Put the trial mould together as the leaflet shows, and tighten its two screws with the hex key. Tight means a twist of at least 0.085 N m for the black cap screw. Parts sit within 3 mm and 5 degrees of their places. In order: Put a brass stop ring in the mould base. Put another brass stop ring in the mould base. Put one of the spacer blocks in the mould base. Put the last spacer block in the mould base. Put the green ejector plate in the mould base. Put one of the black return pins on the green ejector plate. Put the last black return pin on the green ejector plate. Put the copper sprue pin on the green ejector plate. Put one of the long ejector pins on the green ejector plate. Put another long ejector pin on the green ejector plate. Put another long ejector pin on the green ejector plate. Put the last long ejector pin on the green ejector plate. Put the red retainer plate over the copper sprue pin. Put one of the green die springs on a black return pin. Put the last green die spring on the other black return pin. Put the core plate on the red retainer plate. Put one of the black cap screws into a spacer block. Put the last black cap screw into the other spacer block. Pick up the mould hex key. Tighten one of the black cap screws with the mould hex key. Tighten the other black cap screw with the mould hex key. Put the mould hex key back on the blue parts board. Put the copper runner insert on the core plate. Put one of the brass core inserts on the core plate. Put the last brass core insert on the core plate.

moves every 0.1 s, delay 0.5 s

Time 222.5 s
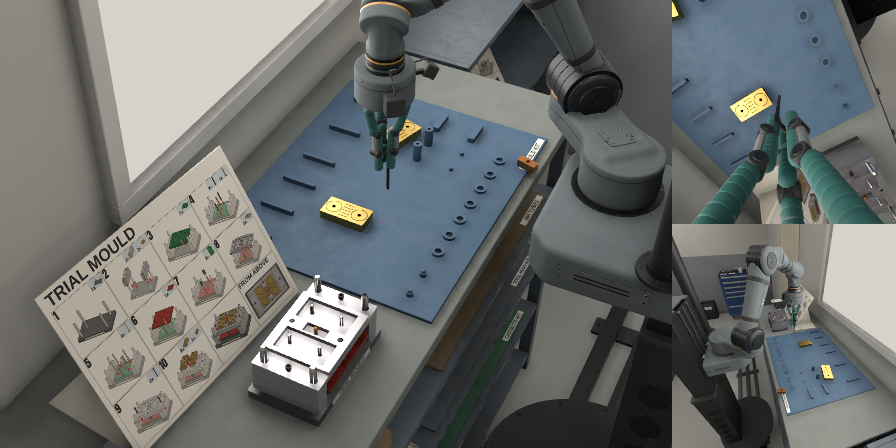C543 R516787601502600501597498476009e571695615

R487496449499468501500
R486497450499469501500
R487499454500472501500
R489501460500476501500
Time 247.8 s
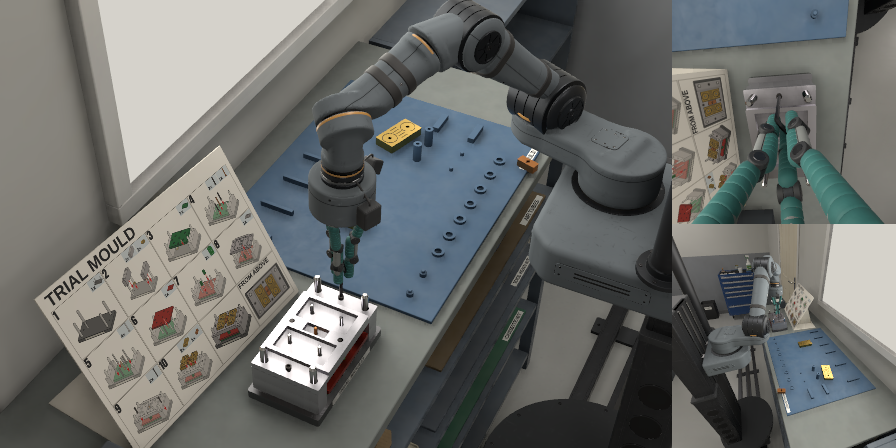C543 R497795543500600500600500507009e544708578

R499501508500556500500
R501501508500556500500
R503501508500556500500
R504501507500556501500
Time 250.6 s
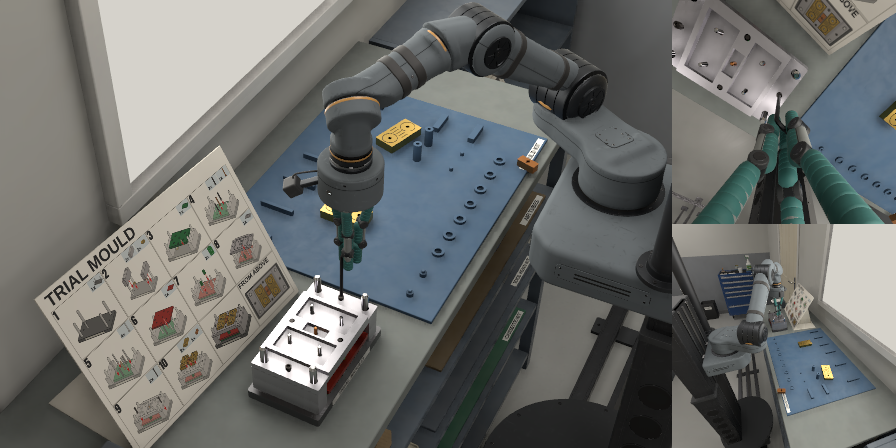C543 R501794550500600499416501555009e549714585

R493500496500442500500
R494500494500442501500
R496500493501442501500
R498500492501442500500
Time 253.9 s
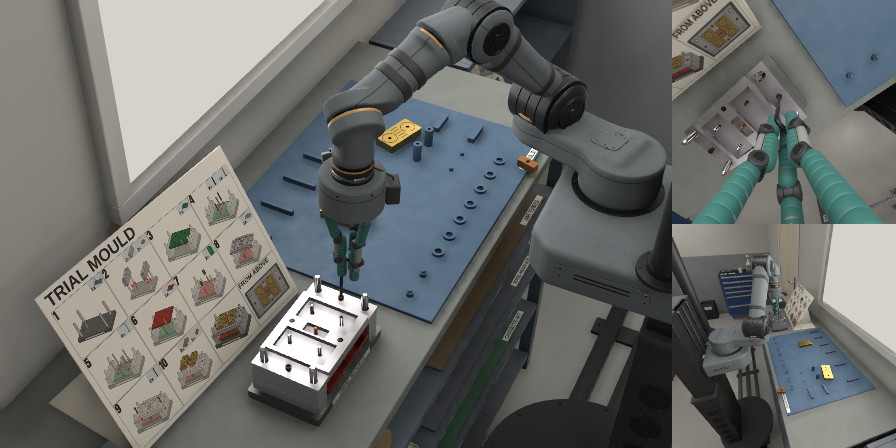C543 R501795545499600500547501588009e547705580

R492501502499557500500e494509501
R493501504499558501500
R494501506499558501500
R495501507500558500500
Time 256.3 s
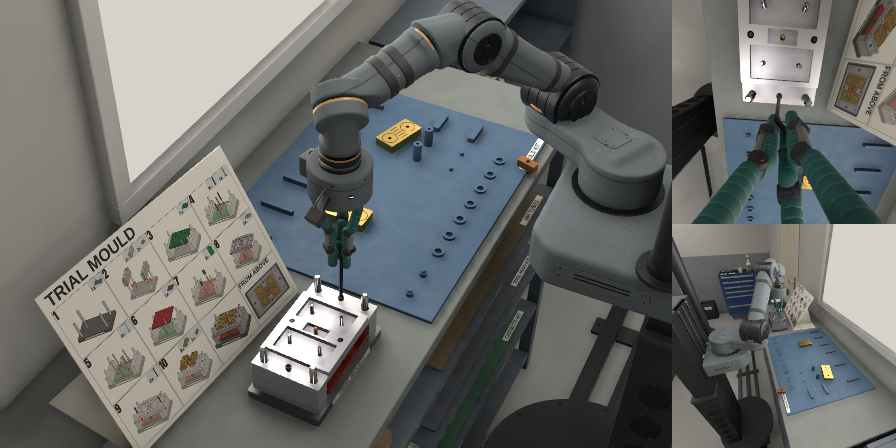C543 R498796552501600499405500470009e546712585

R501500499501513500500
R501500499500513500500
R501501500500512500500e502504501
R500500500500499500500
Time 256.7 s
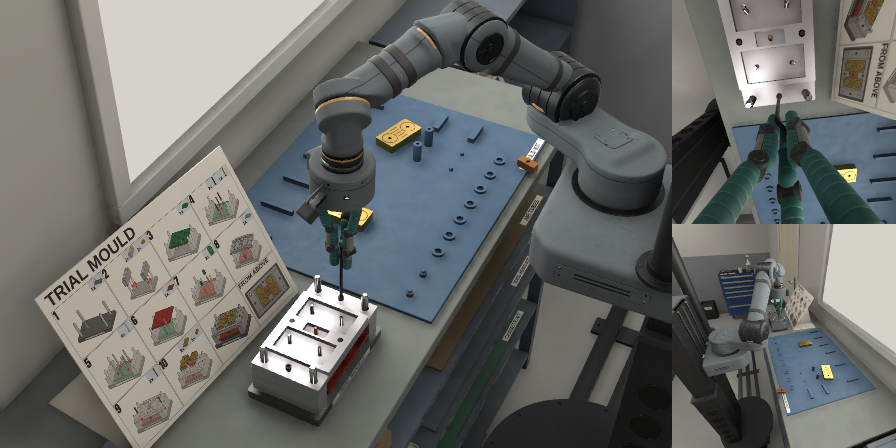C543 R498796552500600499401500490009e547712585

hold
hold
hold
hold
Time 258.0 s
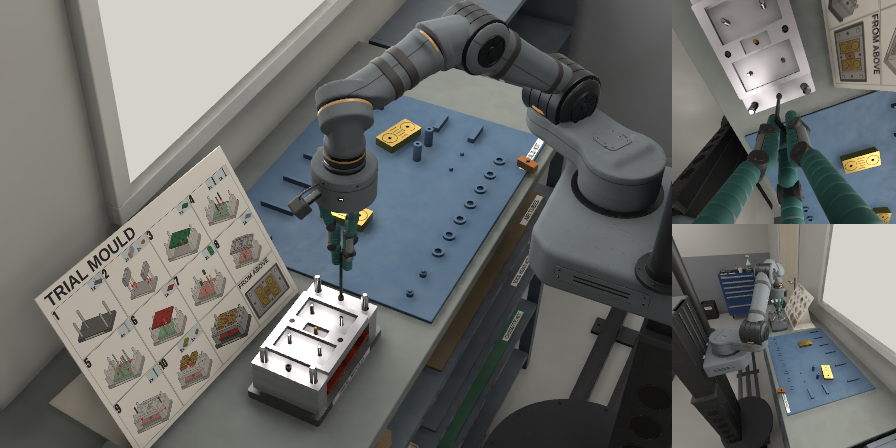C543 R499796551501600500401501512009e547713585

R500500500500504500500
R501500500500504501500
R500500500500503501500
hold
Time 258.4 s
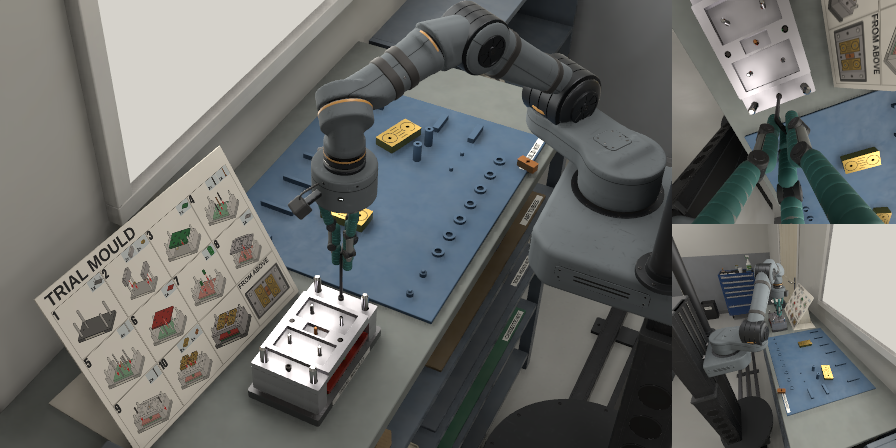C543 R499796551501600500401501512009e547713585

R500500500500501500500
hold
R500500500500500500500
R499500500500496500500
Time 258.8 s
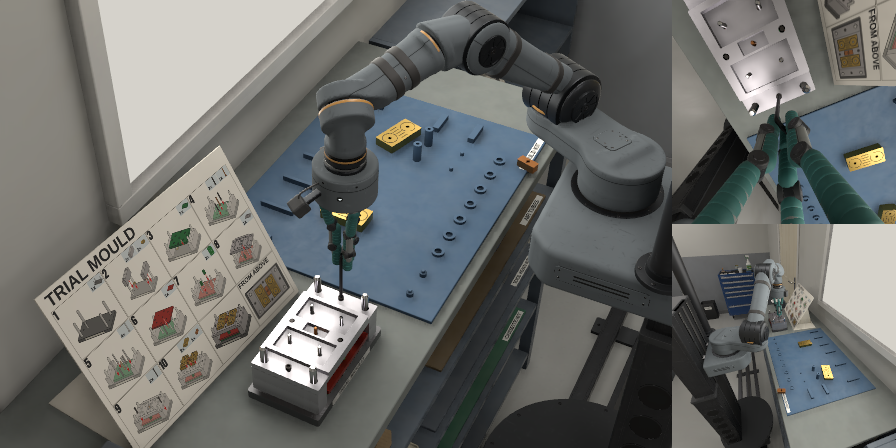C543 R499796551500600500401500517009e547713585

R499499500500492500500
R499495500500493500500
R500492500
R500494500
hold
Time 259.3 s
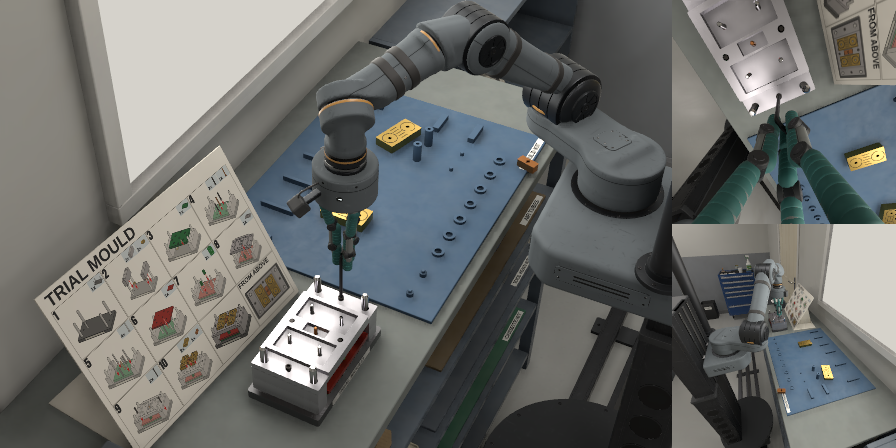C543 R499796551500600500401500516009e547713585

hold
hold
R500493500500499500500
R500485499500496500500
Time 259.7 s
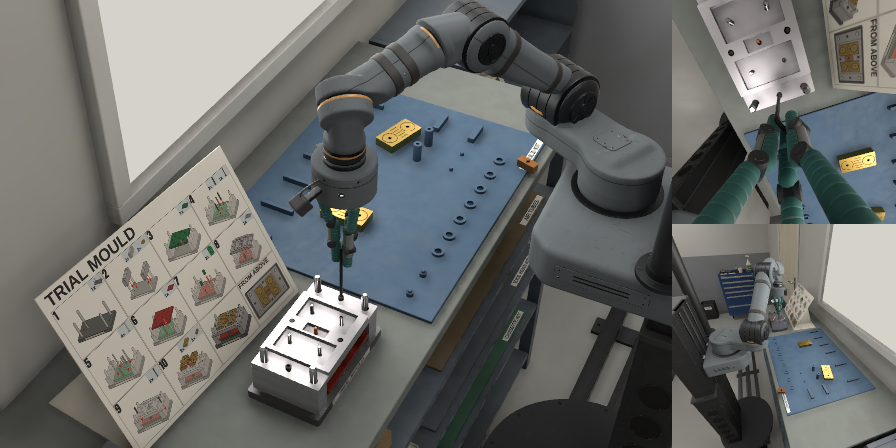C543 R499793551500600500400500509009e547712585

R499484496500490500500
R498487494500485500500
R496490493500480500500
R496492491500476500500
R496494488500467500500
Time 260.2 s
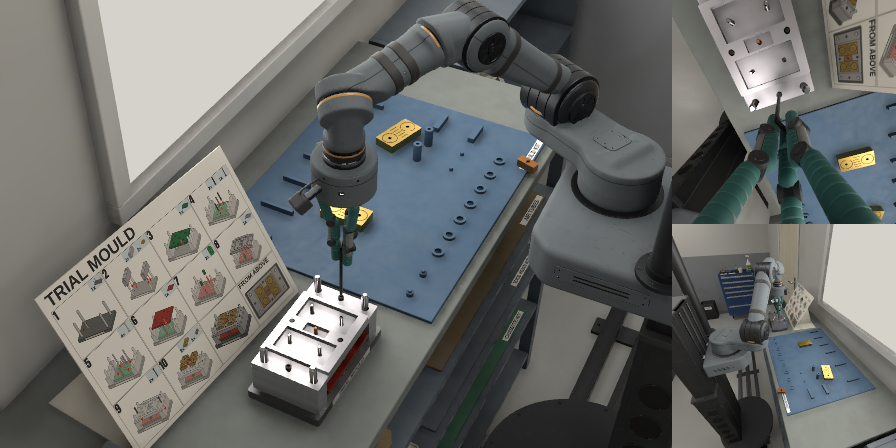C543 R499792551500600500400500508009e547712585

R495496486501459500500
R493498484501455501500
R493499483500453501500
R493499484500453500500
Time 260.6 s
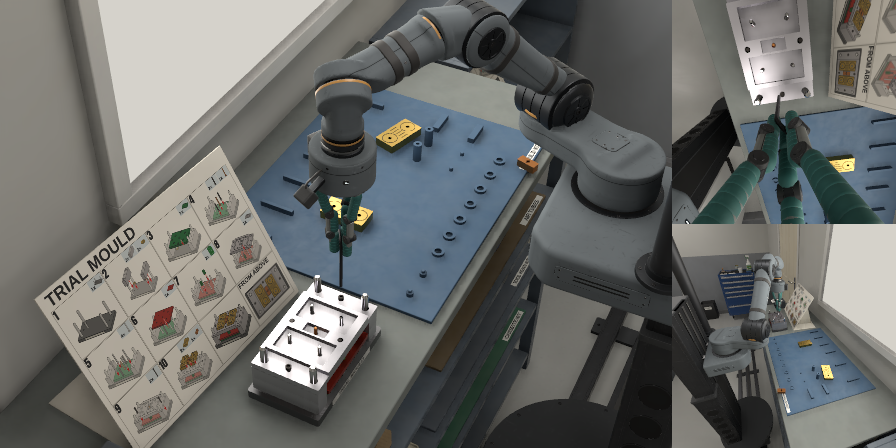C543 R498786549500600500401500486009e546709584

R493499484500453500500e491505486
R493499483500453501500e492506486
R494499483500453501500
R494499483500453500500
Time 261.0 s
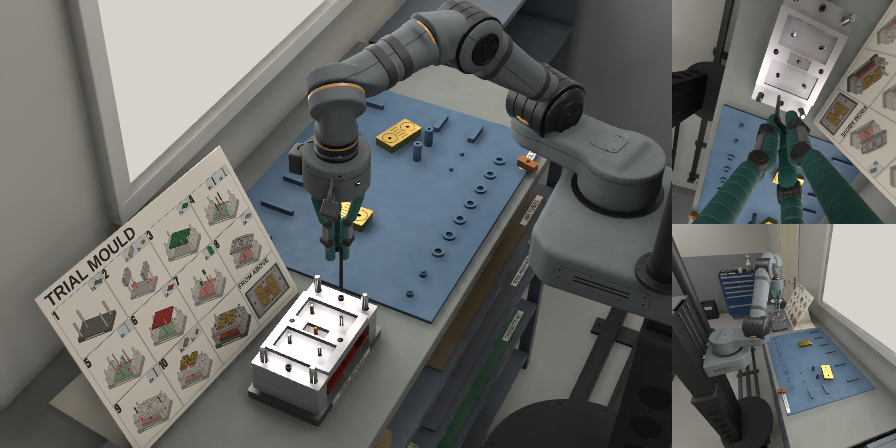C543 R496784543500600500426500433009e543709578

R493500483500453500500
R493500483501453501500
R493499484501452501500
R493498484500452501500
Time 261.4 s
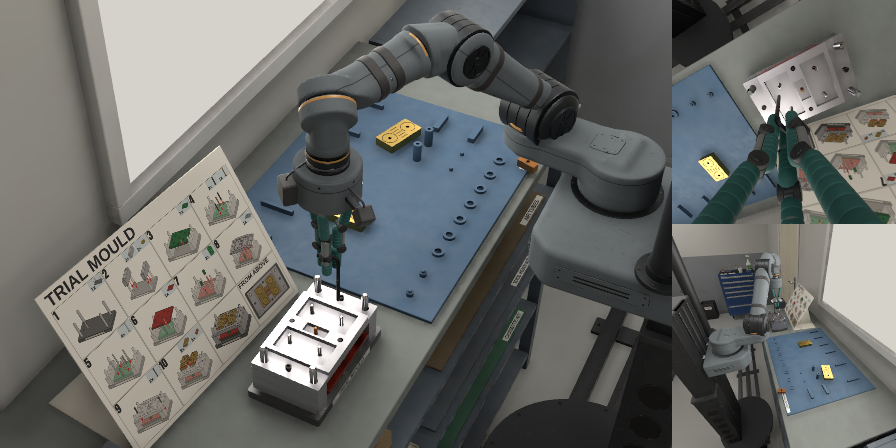C543 R492783535500600500498500400009e539710571

R493499484500453500500
R493500483501453500500
R493500483501453501500
R494499483501453501500
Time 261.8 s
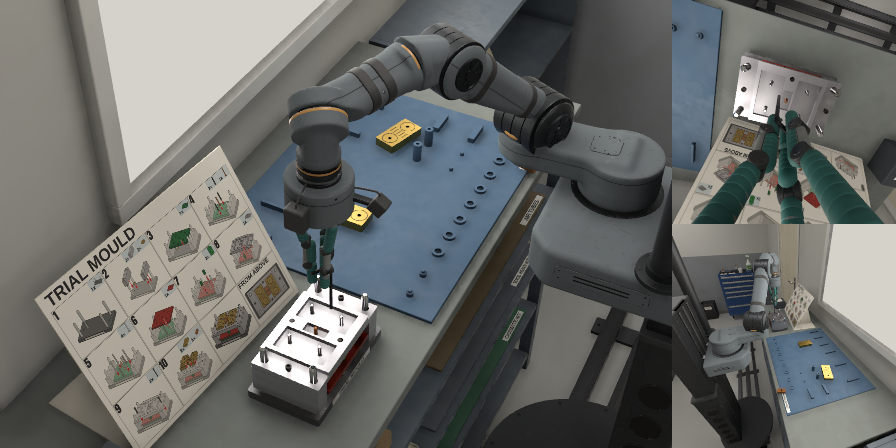C543 R490783528500600500557500418009e536711565

R494499484500453501500e493508484
R493500484500452501500
R493501484501453500500
R493502483501455501500
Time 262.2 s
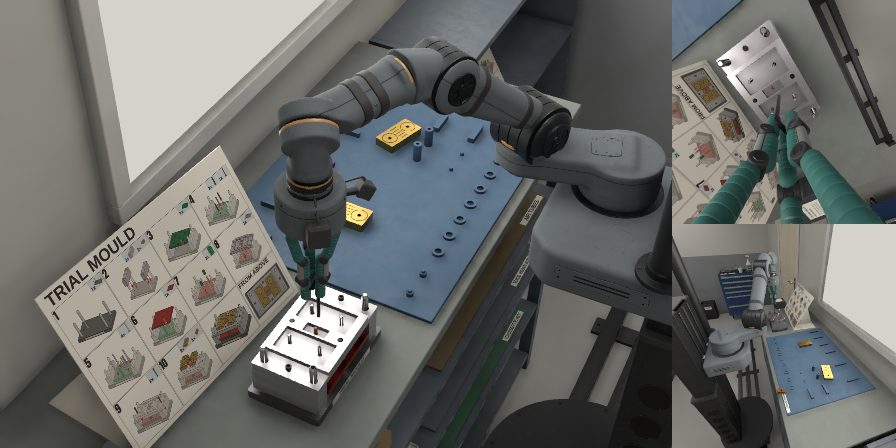C543 R487783521500600500597500477009e533713558

R494505484501459501500
R496507490500471501500
R497508495500483500500
R499504498500492500500
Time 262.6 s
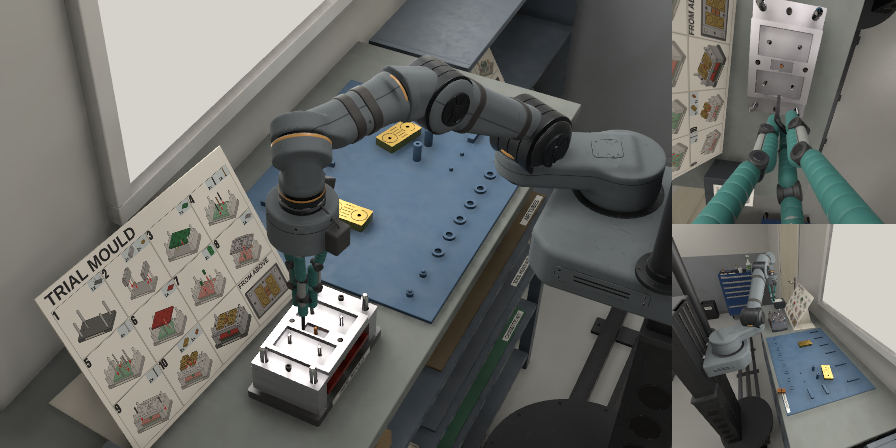C543 R484783514500600500588501548009e530716551

R500501499
hold
hold
hold
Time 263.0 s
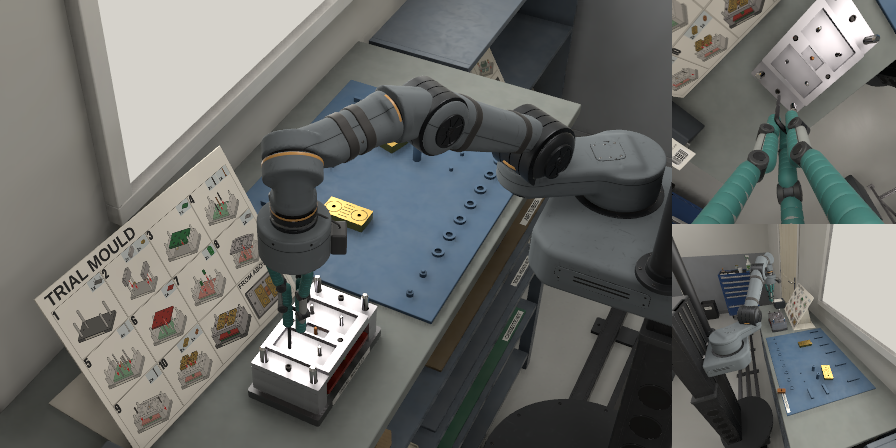C543 R481785507499600500546500589009e528719544

R499502499500505500500
R498504499500511500500
R498505499500513500500
R498505500500513500500
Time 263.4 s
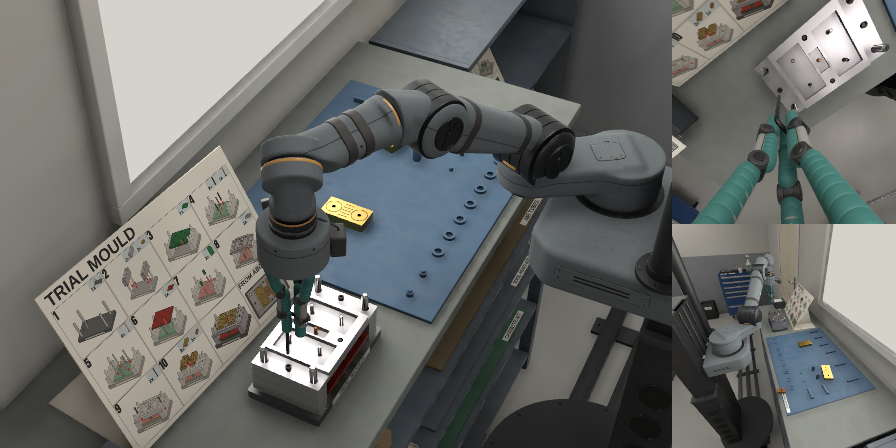C543 R481786507499600500540500592009e528719543

R498505500500513500500
R497505499499513500500
R497505499499513500500
R498505499500513500500e497508499
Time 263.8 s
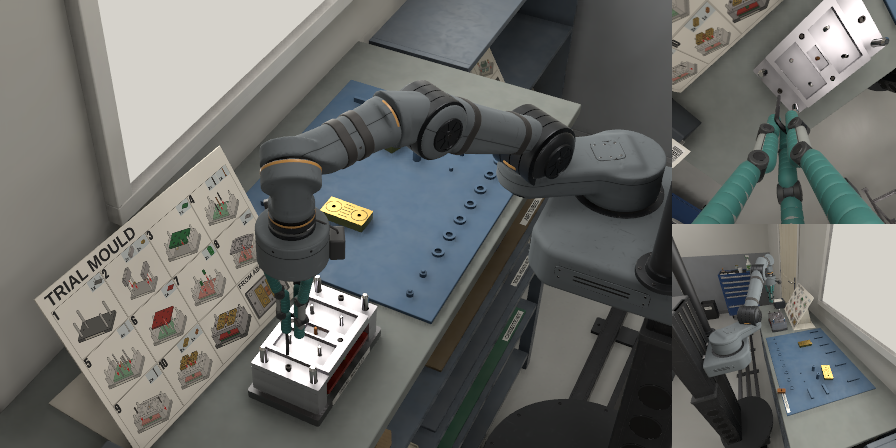C543 R481787507499600500547500588009e528720543

R498505499500513500500
R498505499500513500500
R498505500500513500500
R498505499500512500500
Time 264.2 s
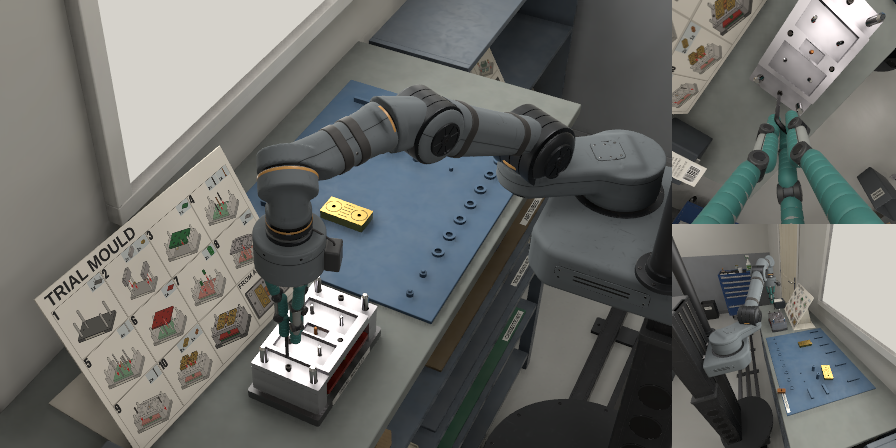C543 R480789506500600500564500577009e527722542

R498504499500507500500
R499503500
R500502500
R501502500
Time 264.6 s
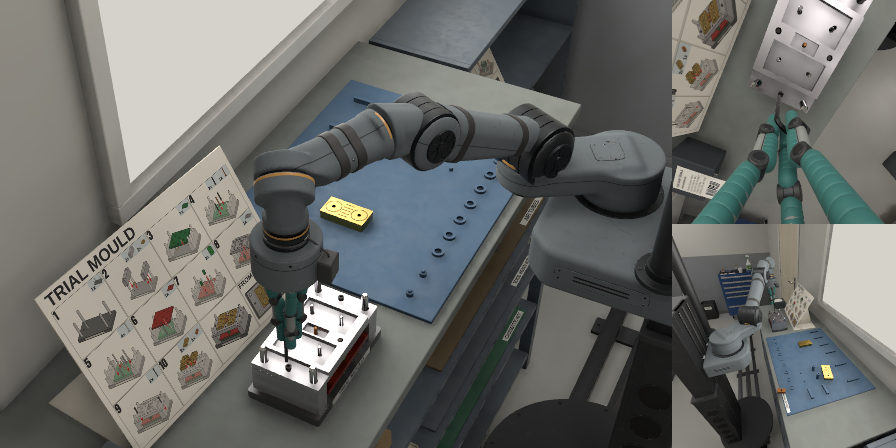C543 R479792506500600500580500560009e525725542

R500502500
R500503500
R500500500
hold
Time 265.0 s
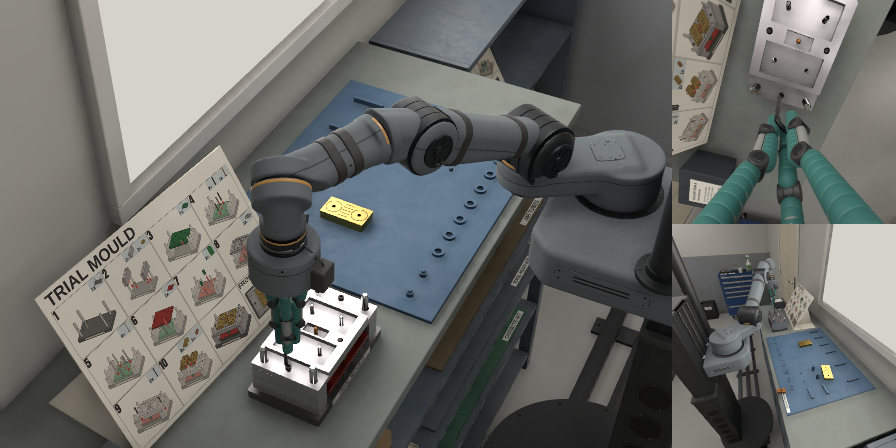C543 R478793506500600500585500553009e525726542

hold
hold
hold
hold
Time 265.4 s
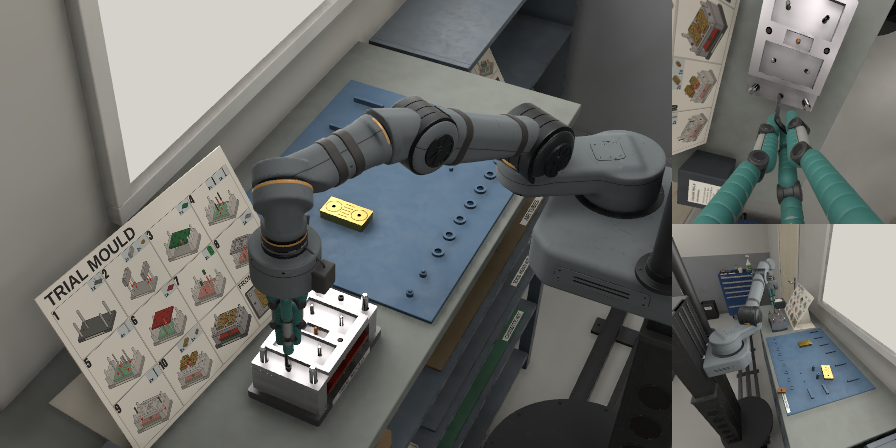C543 R478794506500600500585500553009e525726542

hold
R501499500
R502498499
R502499499499500500500
R501501500
R500503501
R500504500
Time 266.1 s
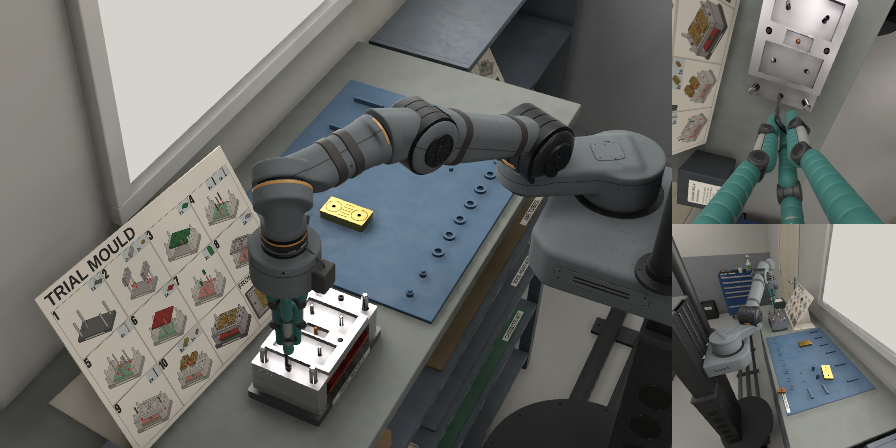C543 R478794506500600500585500553009e525726542

hold
hold
hold
R498500499500512500500
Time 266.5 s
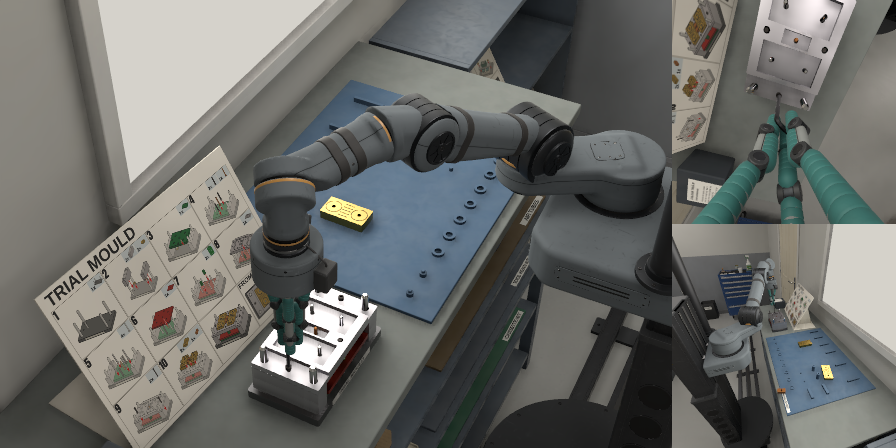C543 R479794506500600500585500553009e525725542

R496500499500525500500
R495500499500535500500
R494500500499543500500
R493500502499549500500
R493500503499553500500e493511500
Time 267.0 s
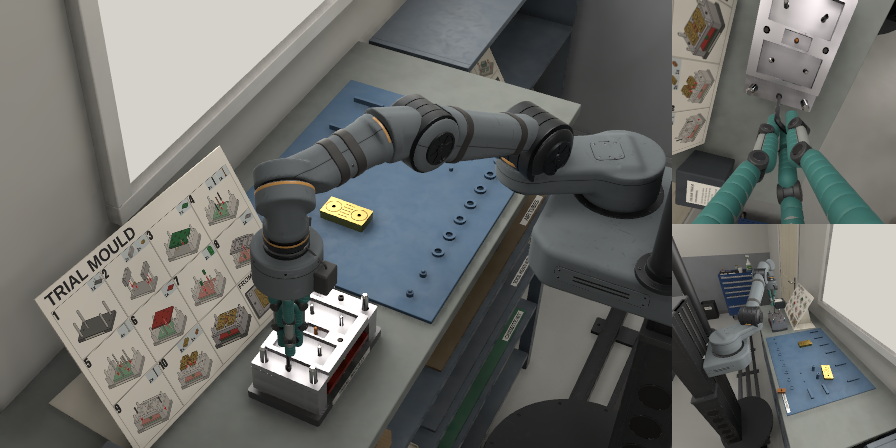C543 R479795506500600500585500553009e525725543

R494501504500555500500
R495501505500556500500
R496501506500556500500
R498501507500555500500e497509506
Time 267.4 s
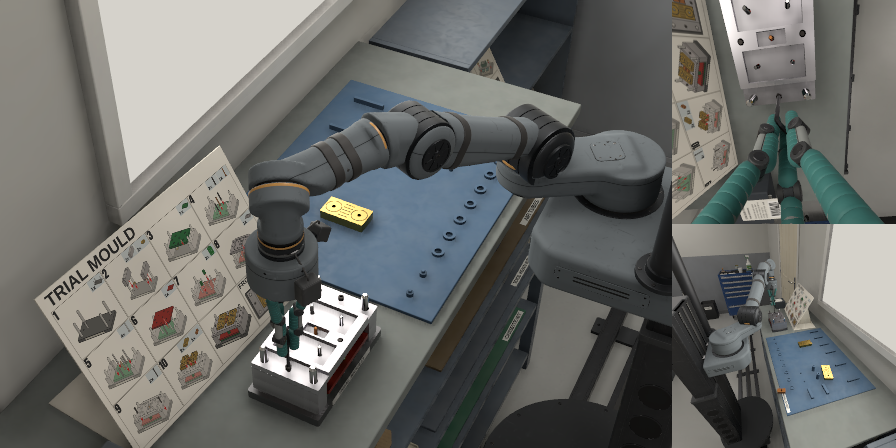C543 R477795506500600500600500504009e524727541

R499501508499555500500e496510509
R501501508499556500500e498511510
R502501507500556500500
R504501506500555500500
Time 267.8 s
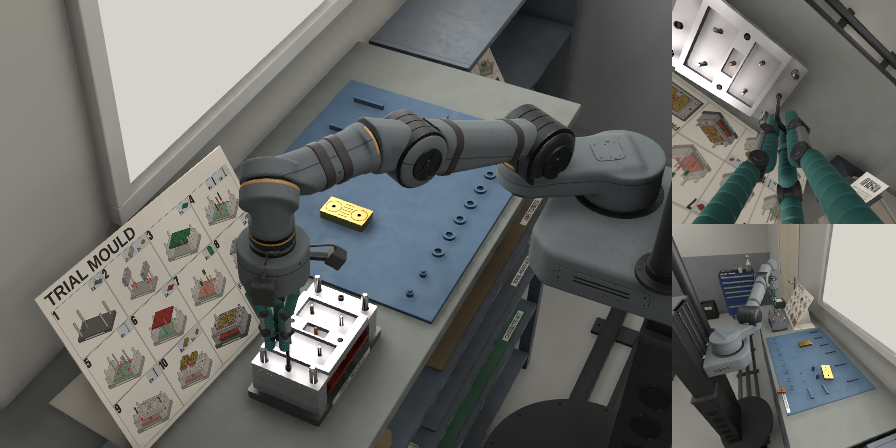C543 R474795507500600500570500429009e521731541

R505501505500555500500e502504507
R506501504499556500500e504499508
R507501503499556500500e504498507
R508501501500555499500e504501504
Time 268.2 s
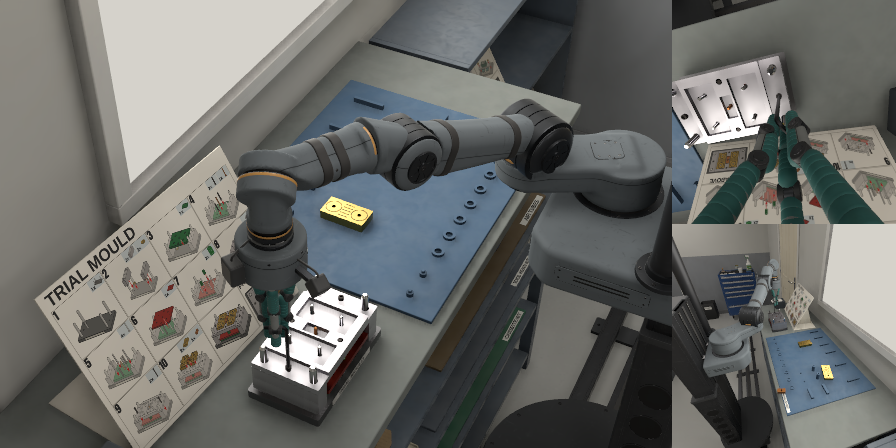C543 R474795511500600500492500400009e520735544

R508501499500555499500e504501502
R508501498499556499500e503502503
R507501496499556500500e503501500
R506500495499555500500e503499498
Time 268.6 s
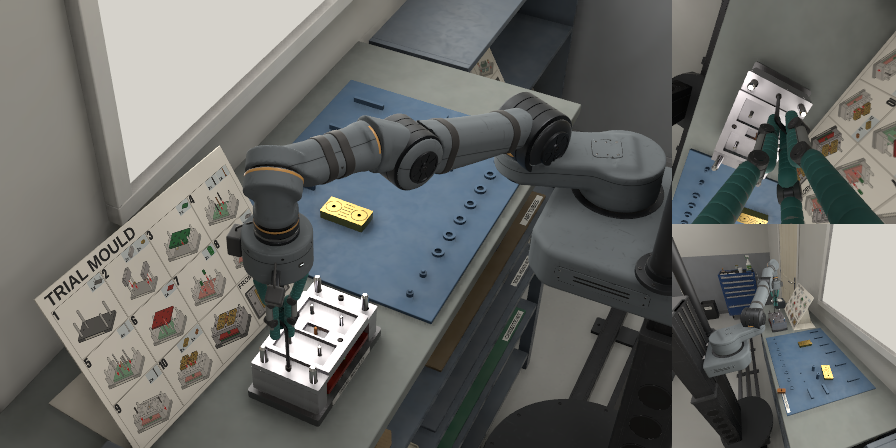C543 R476795513500600500420500440009e521737548

R505500493500555499500e502502496
R503500493499552499500e500500496
R501501496499532500500
hold
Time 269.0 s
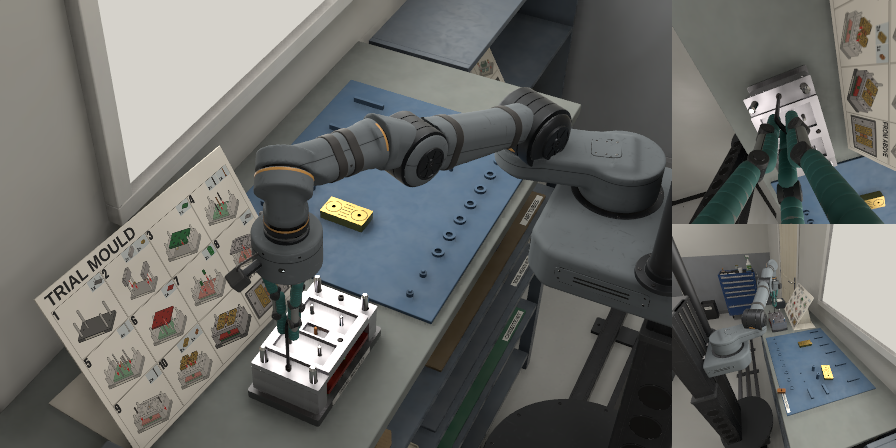C543 R479795513500600500402500521009e523738549

R500500500500501500500
hold
hold
R500498500
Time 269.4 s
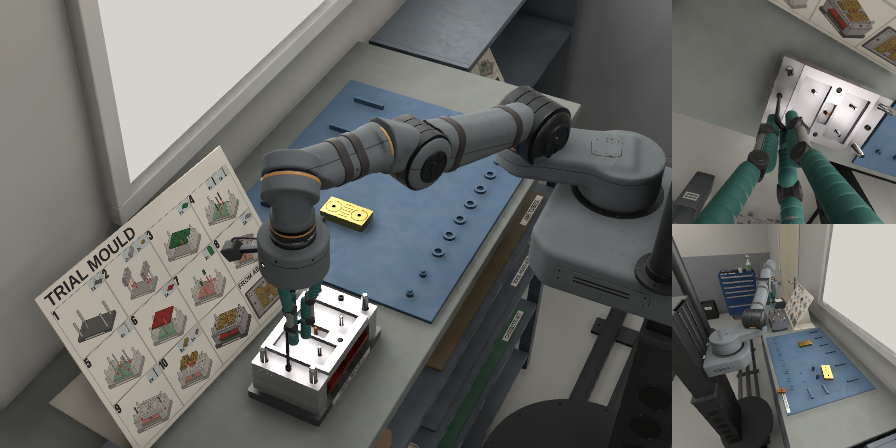C543 R481795511501600500450500587009e524738548

R499495501500496500500
R498495504500476500500
R497497506500454501500
R495500506500444501500
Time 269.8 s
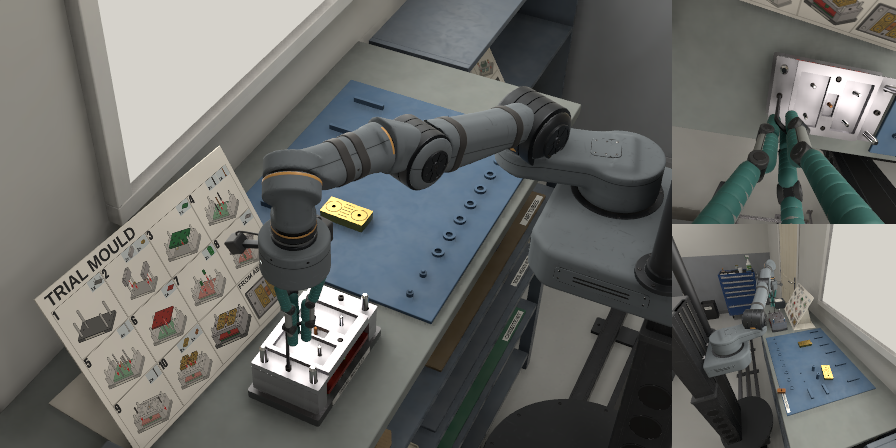C543 R481795510500600499458501591009e524738548

R494500505501442500500
R493500503501442500500
R492500501500442500500
R492499500500442500500e497496497
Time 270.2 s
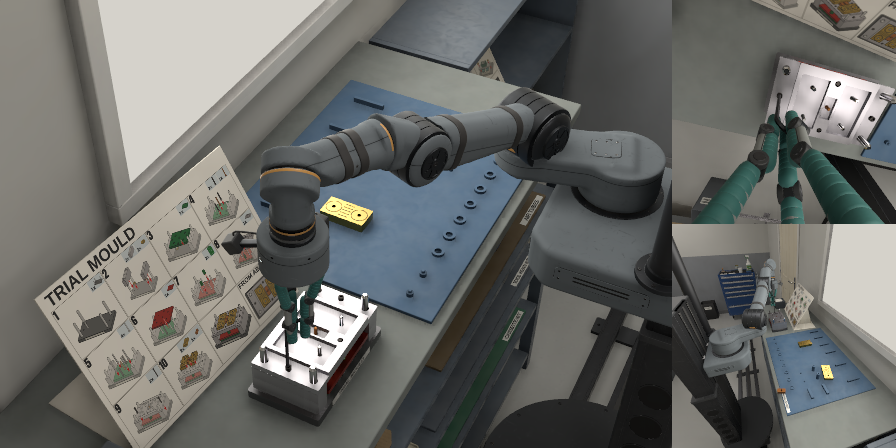C543 R481794511500600500444501583009e524736548

R492499499500442501500e496498495
R492500497500442501500
R493500495501442501500
R494500494501442501500
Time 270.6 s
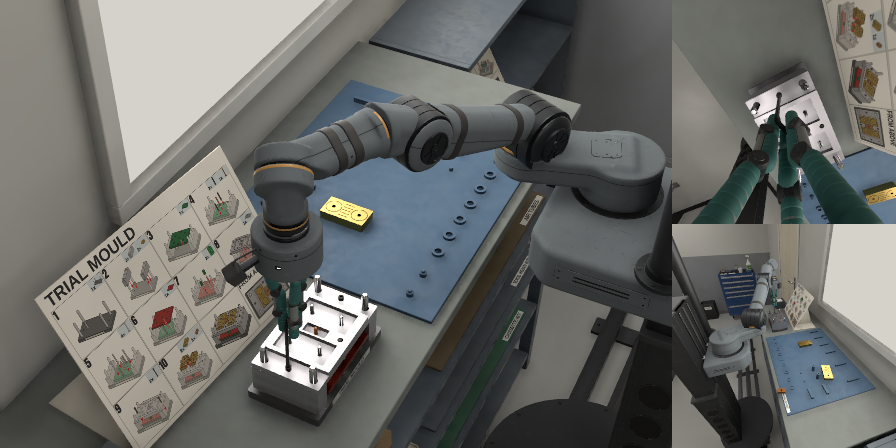C543 R478794513501600500400501499009e523729549

R496500493501442500500
R498500492500442500500
R500500492501442500500
R501500493501442500500
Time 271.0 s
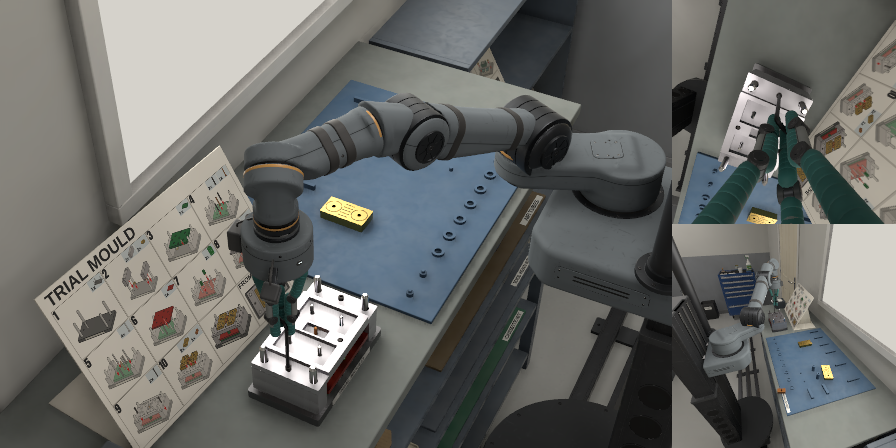C543 R475794513500600500430500429009e522728547

R503499492501442500500
R505500494501442500500e503499497
R507500495501442500500e504498499
R507500497500442499500
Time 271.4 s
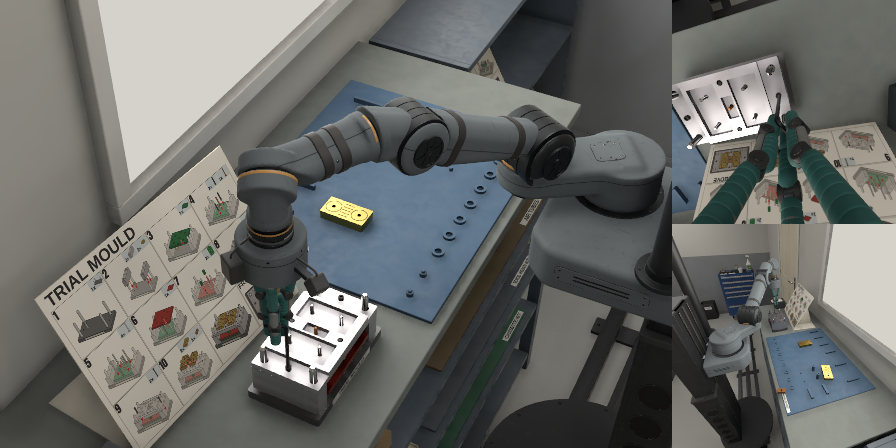C543 R473794510500600500511500401009e522727543

R507500498500442499500
R508500499500442499500
R508500501501443500500
R507500503500451500500
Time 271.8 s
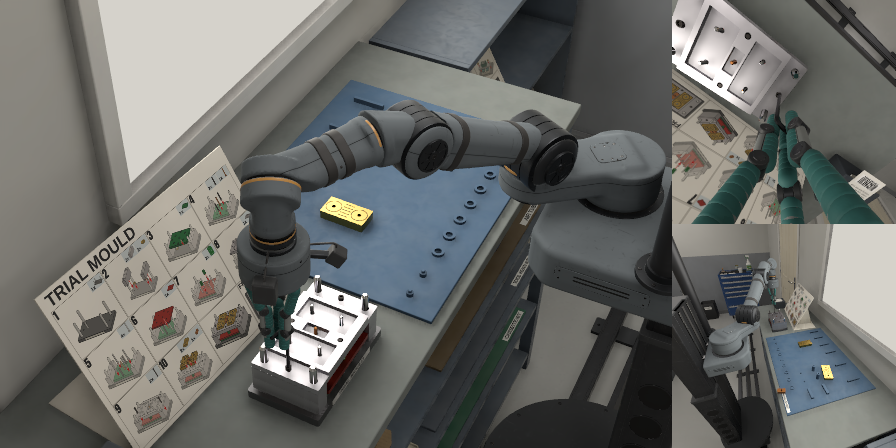C543 R475793506499600501585501447009e523726540

R506499503500460500500
R503500503500472500500
R502500501501482500500
R501501501
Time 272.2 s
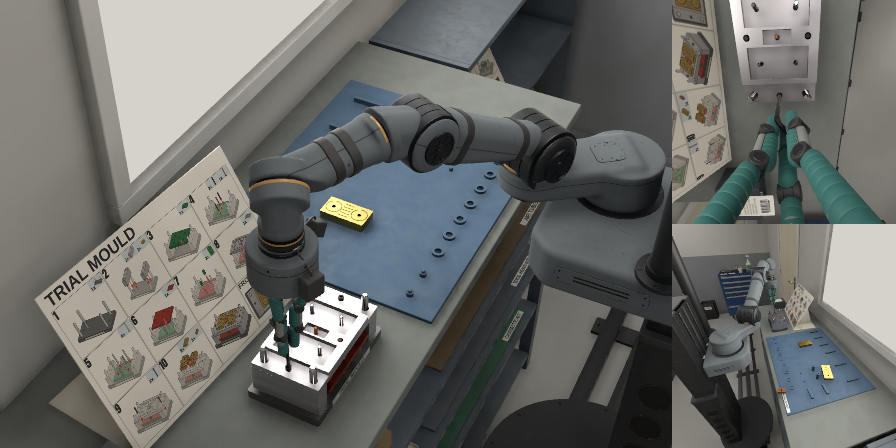C543 R478793505500600500595500532009e525723541

R500502500500498500500
R500504500
R500504500
hold
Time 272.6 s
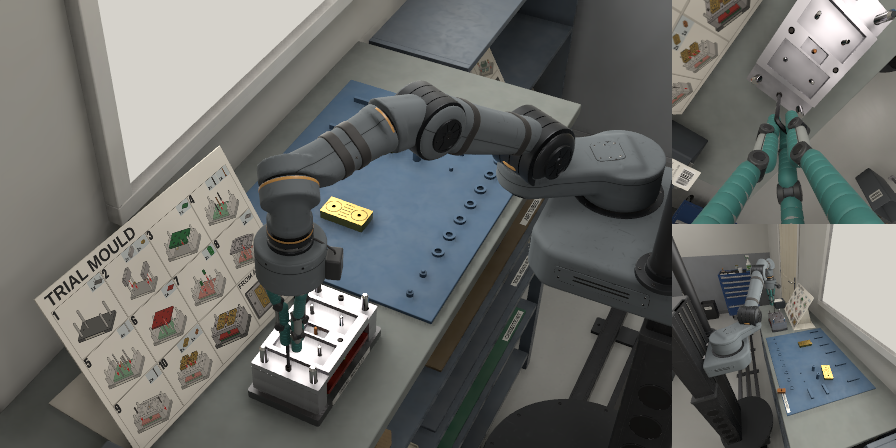C543 R480793507500600499558501581009e527720543

hold
R499500499500511500500
R498500498500525500500
R496501497500535500500
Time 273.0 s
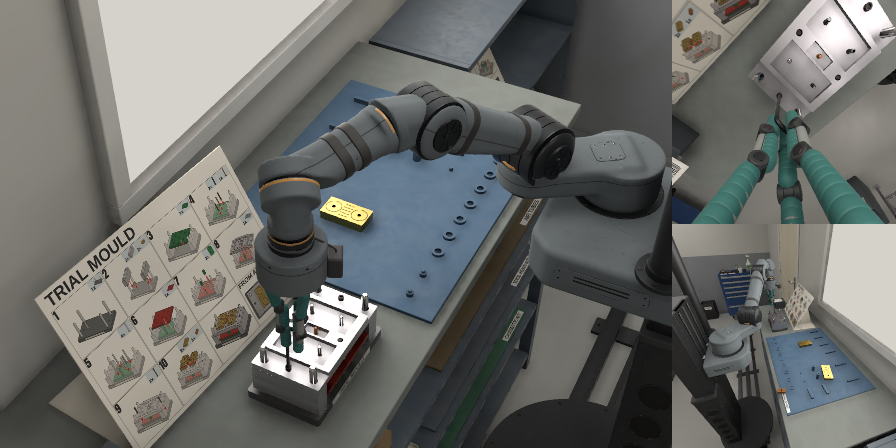C543 R480794507500600500552500586009e528720543

R494501497500543500500e495510496
R493501498499549500500
R492500500499553500500
R492501501499555500500
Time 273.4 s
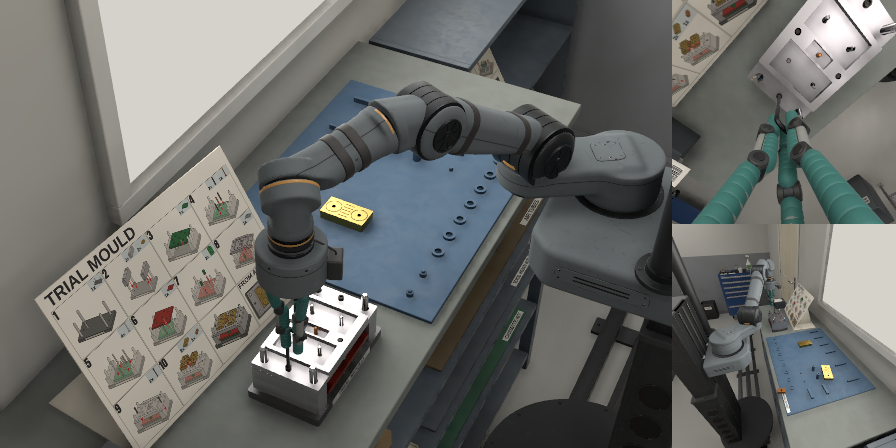C543 R480795506500600500562500579009e527721542

R493501502500556500500
R494501504500555500500
R494501505499555500500
R496501507499556500500e496505507
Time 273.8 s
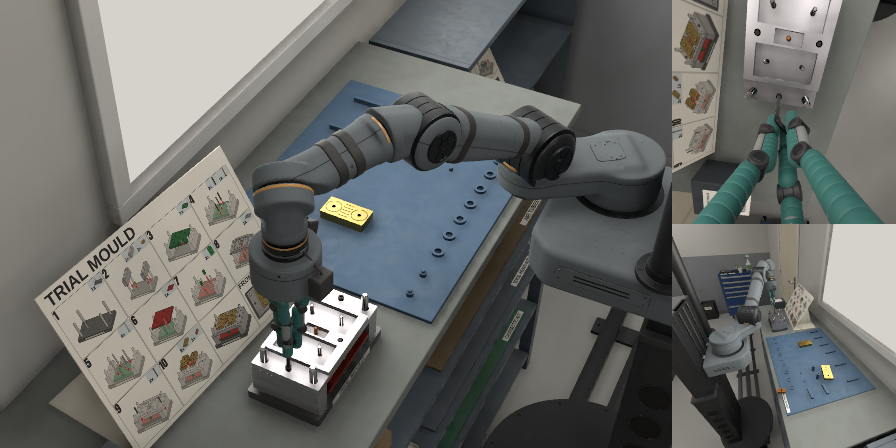C543 R478795505500600500598500522009e525724541

R497501507500556500500
R499501507500555500500
R501501507500555500500
R502501507500555500500
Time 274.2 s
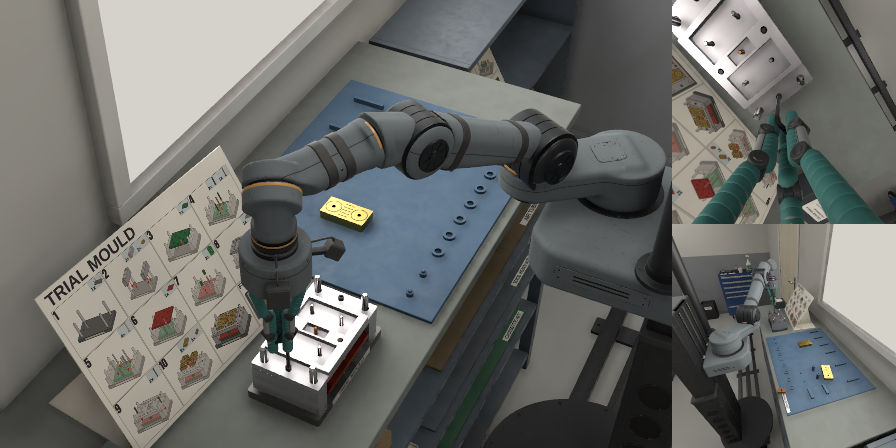C543 R474795507500600500581500441009e523727540

R503501507500556500500e502502510
R505501506500556500500
R506501505499555500500
R507501503499555500500
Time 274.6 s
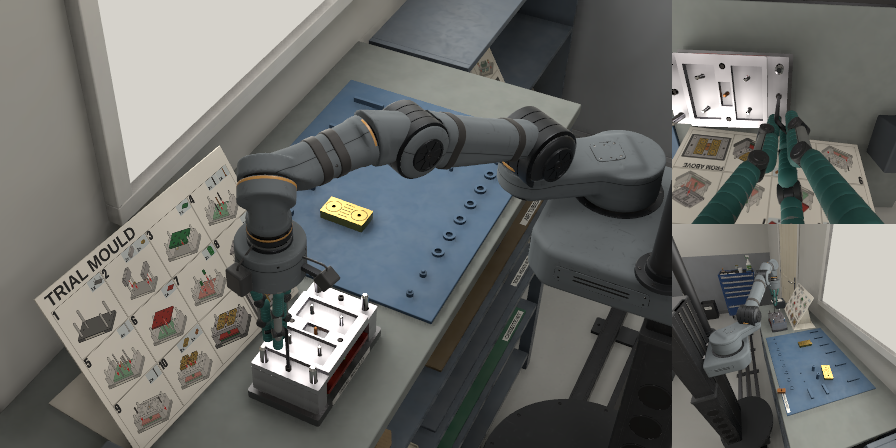C543 R473795510500600500518500402009e522728543

R508501502500556499500
R508501500500556499500e502507503
R507501498499556500500
R507501497499556500500
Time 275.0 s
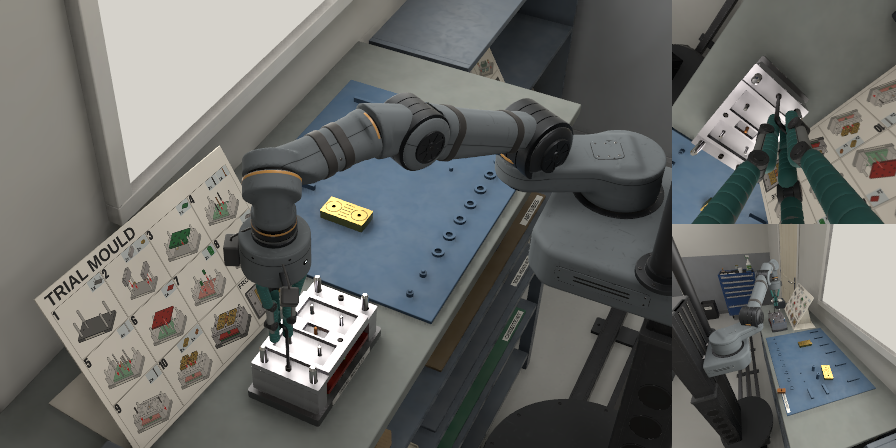C543 R475795513500600500438500422009e523727547

R506501495499555499500
R505501494499555499500
R504501493500552500500
R502501496500532500500e499509496
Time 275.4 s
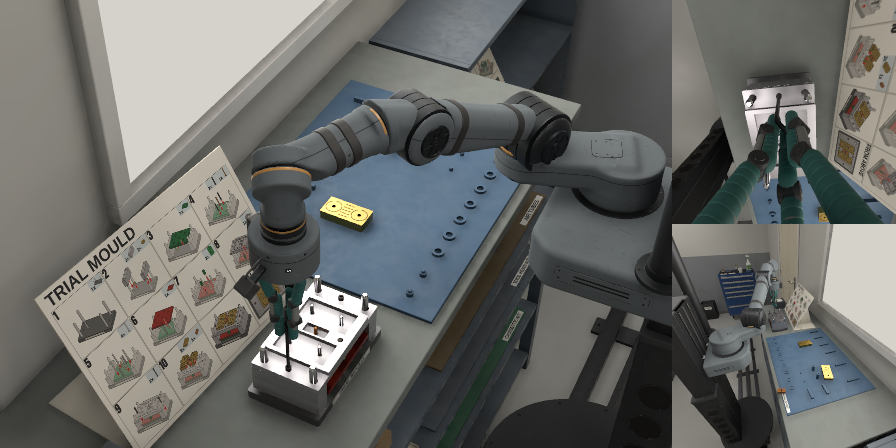C543 R478795514500600500400500495009e524728550

R500501498500511500500
R500501500
hold
hold
